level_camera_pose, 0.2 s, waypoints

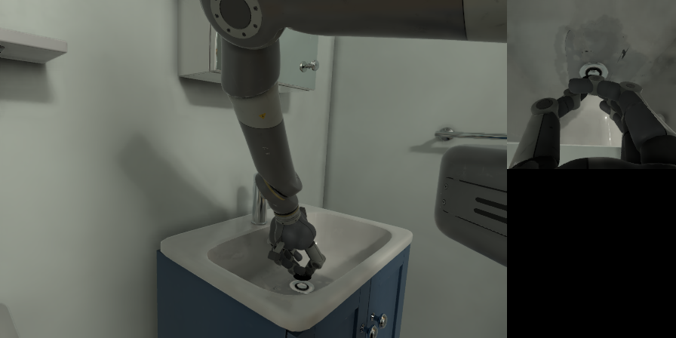R 141 364 741, 29 88 37, -79 0 62, 15, tips 0 -19 176, 30 -21 141, 0 19 179, -30 28 178. Camera 1132, 1 15 99, 100 -4 0
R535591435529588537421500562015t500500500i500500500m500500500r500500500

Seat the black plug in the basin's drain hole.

R536596437529588537421500562000t500508497m500487495
